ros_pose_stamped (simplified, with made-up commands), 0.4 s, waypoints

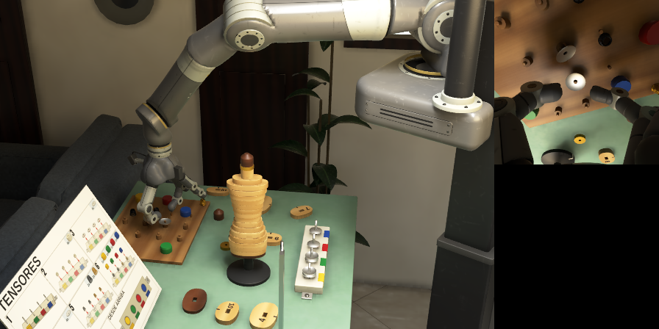R 635 263 48, 0 0 -100, 8 -100 0, 36, tips 0 -31 158, 30 125 157, 0 28 160, -30 123 159. Base. Camera -520 1336 981, 56 -69 -45, -78 -63 -1
pose: {position: {x: 0.6351, y: 0.2630, z: 0.0483}, orientation: {x: -0.999, y: -0.040, z: 0.002, w: 0.001}}
gripper: {position: 0.0362}
thumb: {thumb_x: 0.0000, thumb_y: -0.0313, thumb_z: 0.1580}
index: {index_x: 0.0303, index_y: 0.1248, index_z: 0.1567}
middle: {middle_x: 0.0000, middle_y: 0.0282, middle_z: 0.1599}
ring: {ring_x: -0.0303, ring_y: 0.1230, ring_z: 0.1586}
base: {forward: 0.0000, left: 0.0000, turn_left: 0.000}

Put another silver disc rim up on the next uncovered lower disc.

pose: {position: {x: 0.6357, y: 0.2627, z: 0.0257}, orientation: {x: -0.999, y: -0.040, z: -0.001, w: 0.000}}
gripper: {position: 0.0361}
thumb: {thumb_x: 0.0000, thumb_y: -0.0312, thumb_z: 0.1581}
index: {index_x: 0.0303, index_y: 0.1248, index_z: 0.1566}
middle: {middle_x: 0.0000, middle_y: 0.0282, middle_z: 0.1598}
ring: {ring_x: -0.0303, ring_y: 0.1255, ring_z: 0.1561}
base: {forward: -0.0002, left: 0.0000, turn_left: 0.000}
